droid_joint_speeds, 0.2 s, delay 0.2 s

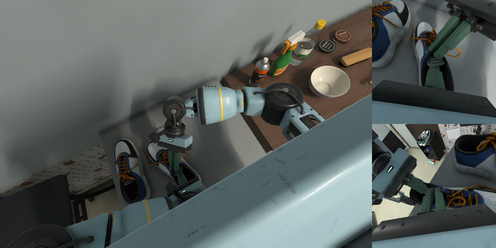R joints 94 21 -80 80 -55 81 -63, 427 13 120, -58 55 -60, 79 54 -28, 8. L joints 126 6 -124 133 -141 83 133, 391 15 92, 68 -12 -73, -15 -99 2, 0. Torso joints 439. Base. Camera 307 -37 744, 33 -11 -94, -59 -80 -11

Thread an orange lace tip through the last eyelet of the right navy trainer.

[0.00, -0.01, 0.00, -0.04, 0.00, 0.01, -0.03, 0.89, 0.00, 0.00, 0.00, 0.00, 0.00, 0.00, 0.00, 1.00, 0.000, 0.000, 0.000, 0.00]
